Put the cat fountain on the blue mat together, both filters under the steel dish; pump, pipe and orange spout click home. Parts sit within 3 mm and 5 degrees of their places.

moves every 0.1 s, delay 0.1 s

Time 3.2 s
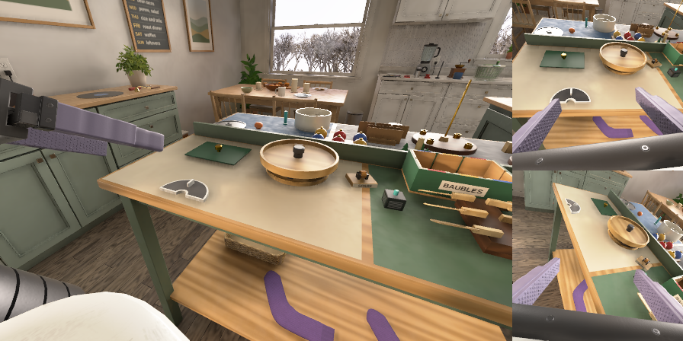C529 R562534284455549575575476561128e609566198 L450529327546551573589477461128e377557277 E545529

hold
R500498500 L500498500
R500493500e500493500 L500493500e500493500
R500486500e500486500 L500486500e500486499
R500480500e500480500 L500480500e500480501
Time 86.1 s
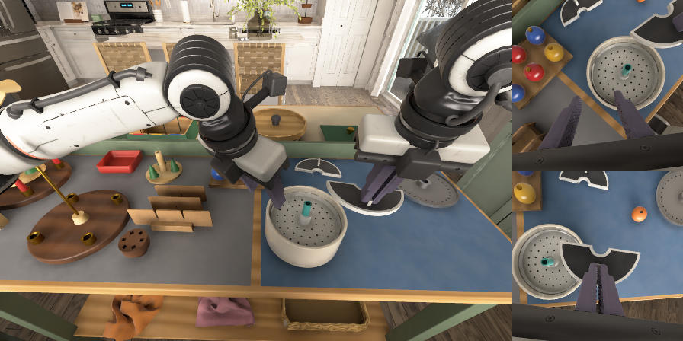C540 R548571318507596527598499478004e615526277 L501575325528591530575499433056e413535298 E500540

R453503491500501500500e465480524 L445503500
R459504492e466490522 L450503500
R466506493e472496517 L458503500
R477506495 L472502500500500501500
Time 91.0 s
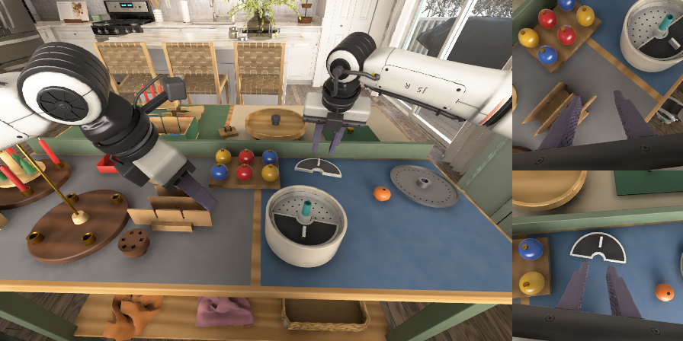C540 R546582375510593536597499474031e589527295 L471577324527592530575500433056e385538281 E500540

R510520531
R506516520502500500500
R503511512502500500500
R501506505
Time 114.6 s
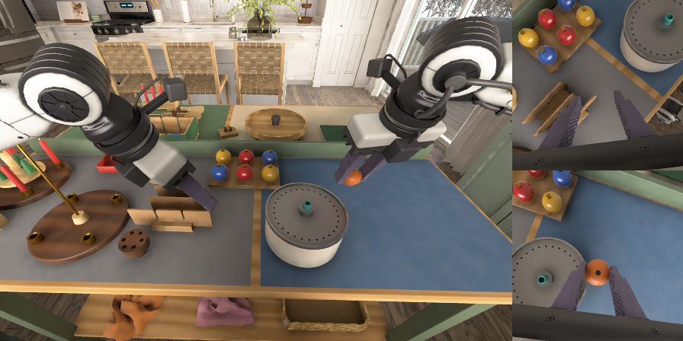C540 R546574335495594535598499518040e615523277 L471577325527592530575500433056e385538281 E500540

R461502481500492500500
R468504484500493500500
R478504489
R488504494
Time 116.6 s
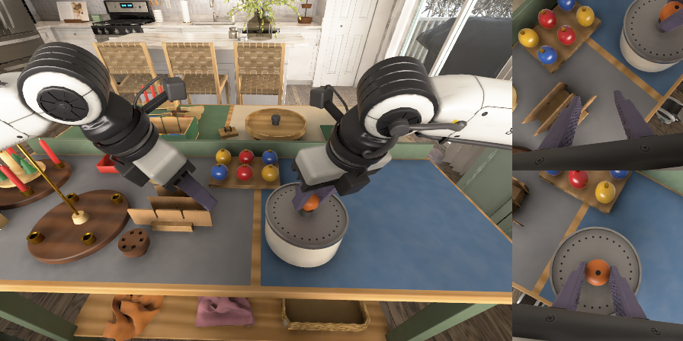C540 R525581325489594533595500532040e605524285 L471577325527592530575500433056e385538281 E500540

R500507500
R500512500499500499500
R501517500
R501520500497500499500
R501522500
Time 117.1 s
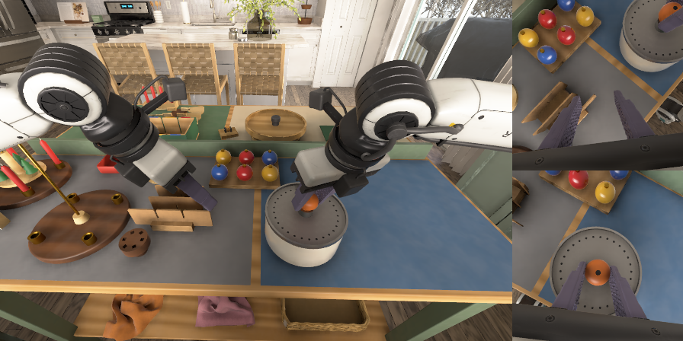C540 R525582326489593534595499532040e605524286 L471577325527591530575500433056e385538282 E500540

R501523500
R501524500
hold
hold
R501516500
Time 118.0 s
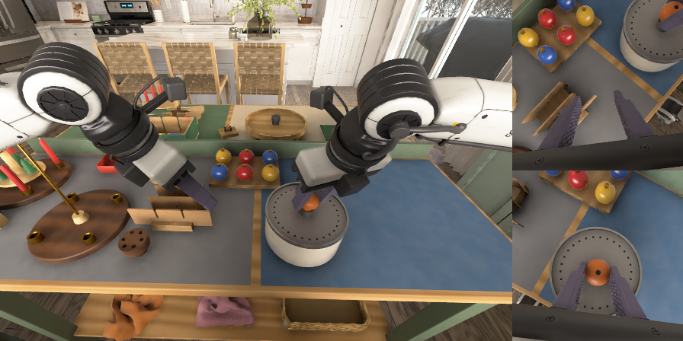C540 R525581325489594533595500532040e605524285 L471576325527591530575500433056e385538281 E500540

R501498500
hold
R500497500
hold
hold
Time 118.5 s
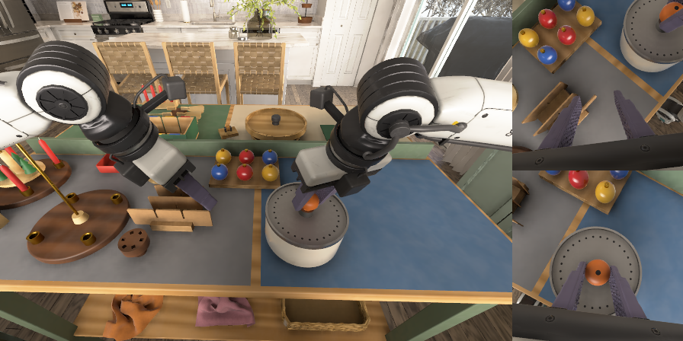C540 R525581325489594533595500532040e605524285 L471576324527592530575500433056e385538281 E500540

R501497500500500500522
hold
hold
hold
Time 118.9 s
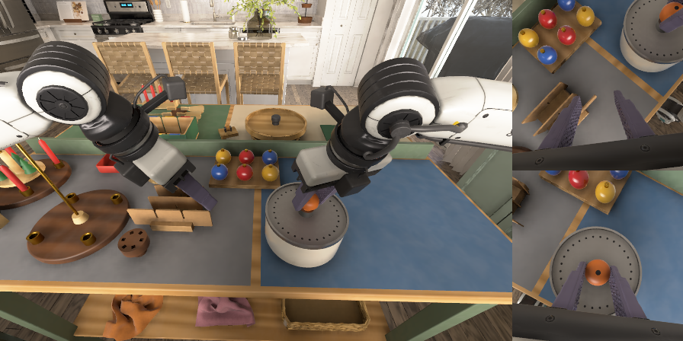C540 R525581325489594533595500532040e606524285 L471576324527592530575500433056e385538281 E500540

hold
hold
hold
hold
hold
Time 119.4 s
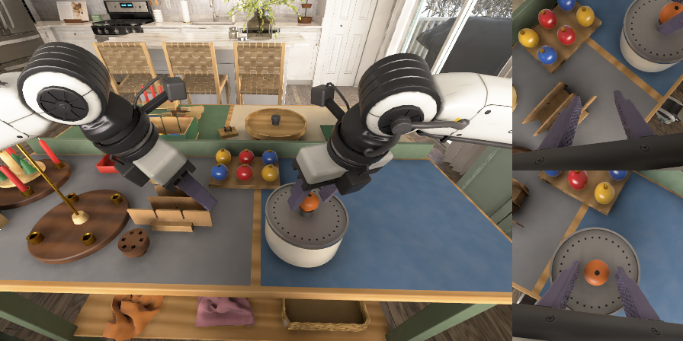C540 R525580325489594533595500532062e605524285 L471577324527592530575500433056e385538281 E500540

hold
R500495500500499500522
R501487500
R506477500e504487494
R514469500
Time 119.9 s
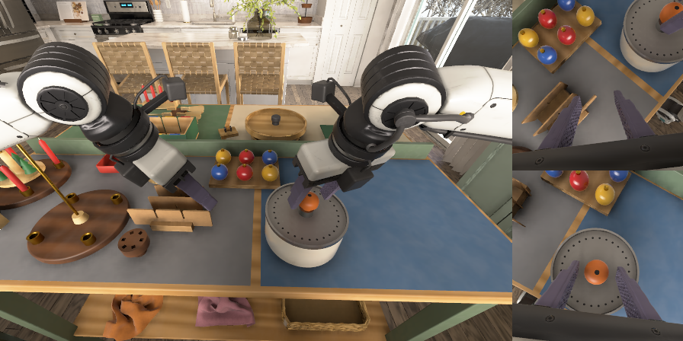C540 R525578325489594533594500533074e605523285 L471577324527592530575500433056e385538281 E500540

R524466500
R531466500
R534467500
R535470500
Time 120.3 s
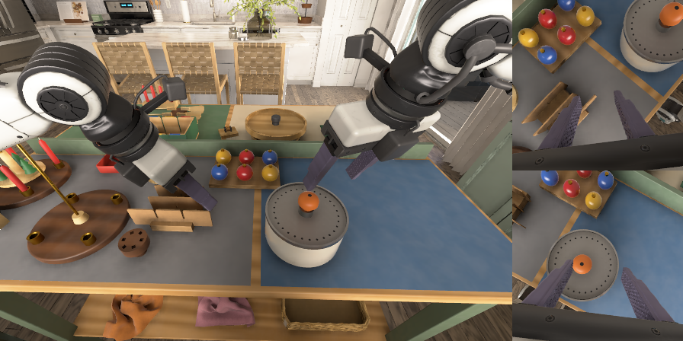C540 R535563325489594533594500533084e612518278 L471577325527592530575500433056e385538281 E500540

R532477500
R528484500
R520491500
R512496500
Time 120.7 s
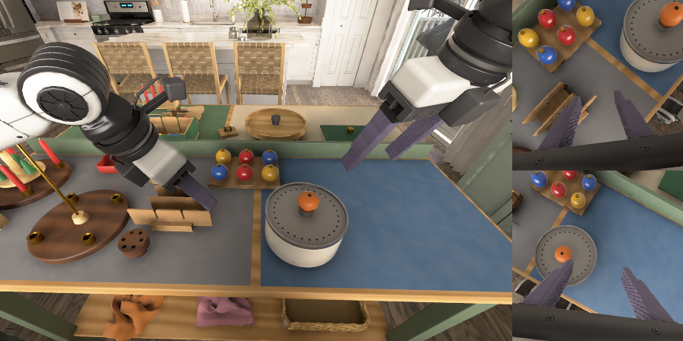C540 R549552325488594533594500533084e619517270 L471577325527591530575500433056e385538281 E500540

R506499500
hold
hold
hold
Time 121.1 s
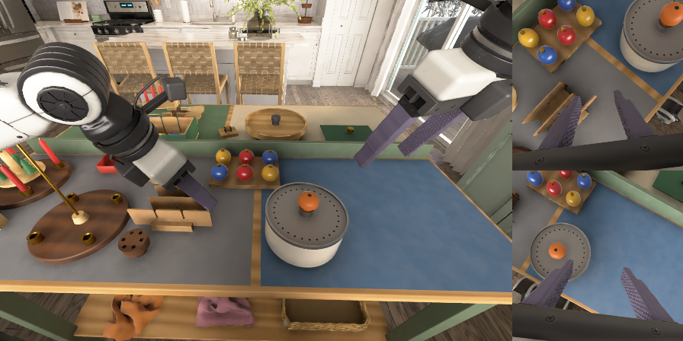C540 R553551325489594533594500533084e620518268 L471577325527592530575500433056e385538281 E500540

hold
hold
hold
hold
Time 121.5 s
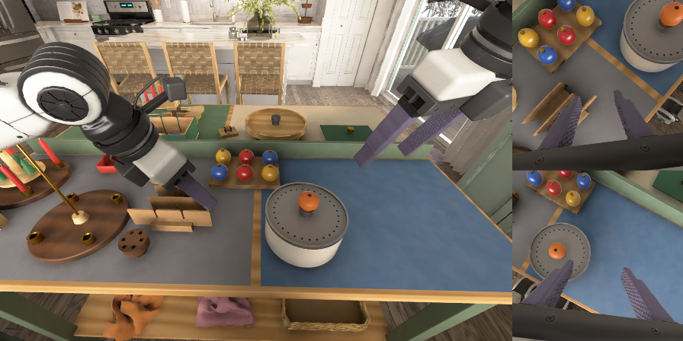C540 R553551325489594533594500533084e620518268 L471577325527592530575500433056e385538281 E500540

hold
hold
hold
hold
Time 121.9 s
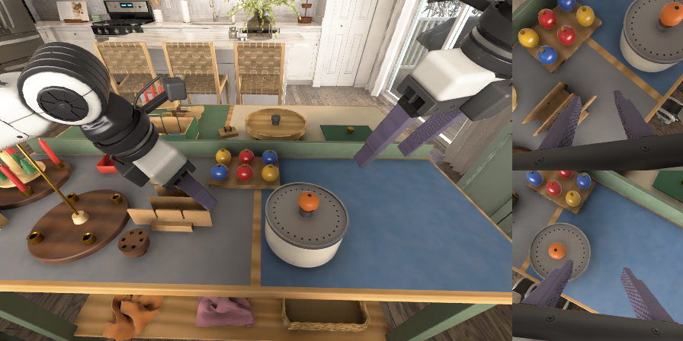C540 R553551325489594533594500533084e620518268 L471577325527592530575500433056e385538281 E500540

done
